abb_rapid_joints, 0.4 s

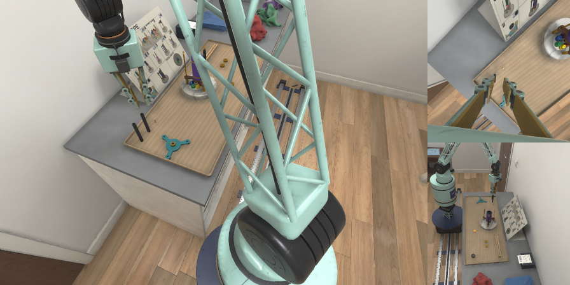R joints -4 27 120 -3 33 26, 662 36 176, 1 -3 -100, -34 -94 2, 28. Torso joints 80. Base. Camera 37 166 718, 46 -35 -82, -61 -79 0
MoveAbsJ [-4.0,27.3,119.8,-2.7,32.6,26.4], vmax, fine, tool0;
g_MoveTo 28.0;
Set_torso [79.5];
Set_base [0.0,0.0,0.0];

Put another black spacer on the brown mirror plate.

MoveAbsJ [-4.9,28.8,121.1,0.0,29.8,24.6], vmax, fine, tool0;
Set_base [0.2,-0.1,0.0];
